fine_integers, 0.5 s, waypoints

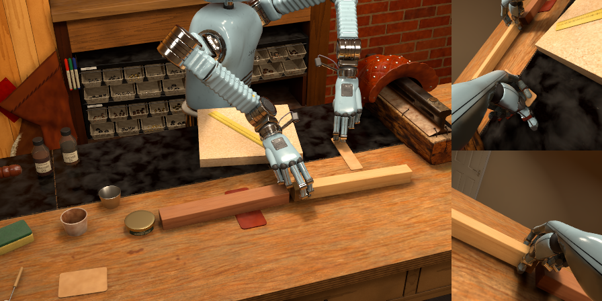R 533 -469 954, 28 0 -96, 68 -71 20, 34, tips 17 64 127, 26 116 127, 6 115 127, -10 65 57, -22 63 51. L 512 -115 952, -15 37 -92, -36 85 39, 58, tips 16 -51 128, 25 -124 127, 7 -127 127, -9 -63 72, -21 -60 62. Camera 1021 -1710 1927, -42 73 -54, 87 48 -3
53281,-46948,95419,27794,11444,3978,3430,1698,6450,12736,2577,11562,12749,650,11498,12717,-981,6465,5732,-2189,6275,5110,51174,-11507,95195,5907,-29493,-6059,5760,1611,-5142,12775,2545,-12417,12733,713,-12688,12664,-921,-6286,7158,-2067,-6028,6236

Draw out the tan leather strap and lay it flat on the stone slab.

53310,-46927,95486,27789,11443,3991,1982,1737,6903,12688,2550,11130,12742,639,11027,12616,-1005,6501,5700,-2121,6271,5091,43808,-5334,95108,6255,-28565,-7940,5977,1576,-5076,12763,2522,-12850,12853,712,-12783,12760,-938,-6342,7107,-2004,-6036,6200
